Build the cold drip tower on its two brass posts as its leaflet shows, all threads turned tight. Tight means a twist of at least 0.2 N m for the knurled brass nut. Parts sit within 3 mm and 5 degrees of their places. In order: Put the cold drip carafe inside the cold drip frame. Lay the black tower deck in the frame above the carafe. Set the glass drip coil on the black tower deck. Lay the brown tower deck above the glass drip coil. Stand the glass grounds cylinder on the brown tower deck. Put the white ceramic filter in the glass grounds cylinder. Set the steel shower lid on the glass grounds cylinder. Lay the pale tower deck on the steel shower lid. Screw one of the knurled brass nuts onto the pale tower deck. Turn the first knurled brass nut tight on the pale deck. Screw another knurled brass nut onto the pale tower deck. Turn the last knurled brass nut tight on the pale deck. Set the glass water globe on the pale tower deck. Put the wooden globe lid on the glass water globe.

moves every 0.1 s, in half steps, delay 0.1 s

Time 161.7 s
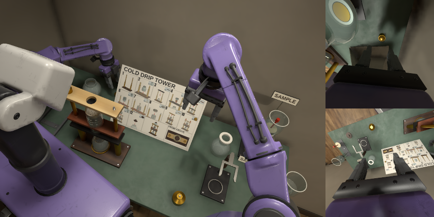C553 R540636350500600500410500544074e560610273 L462738461521596484559501581045e397662409

L503516502
L503504499
hold
hold
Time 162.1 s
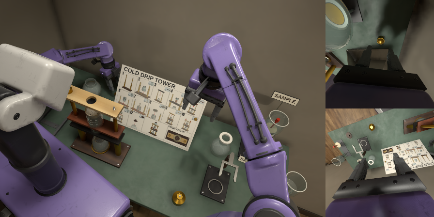C553 R540636350500600500410500544074e560610274 L463741462521597484559501581045e399664409

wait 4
L500506500
L501514498501500498500
L504530498
L504544498e511526497
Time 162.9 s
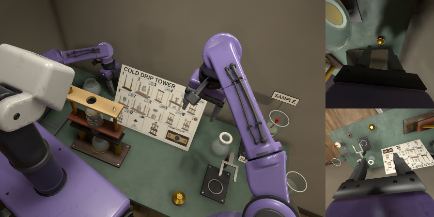C553 R540636350500600500410500544074e560610274 L463743462521596485559500581045e400664409

L506558497e519534495
L507562495
L506552497502500501500
L504538498
